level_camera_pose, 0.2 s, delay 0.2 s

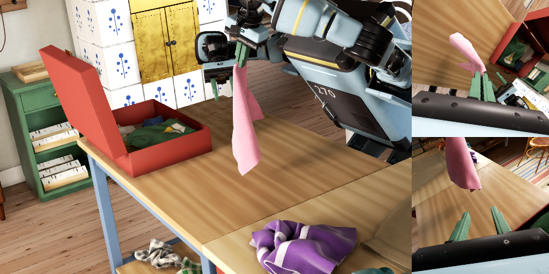R -6 593 1787, 7 58 -81, -100 -1 -8, 45. L 45 437 1589, -24 92 29, -70 -38 61, 3. Base. Camera 791, -4 38 93, 99 11 0
R498648697507558419400499492045 L511609647476592529430462561003 B500500500

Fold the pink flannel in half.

R498648697507558419400499491045 L510609648475592531414464537001
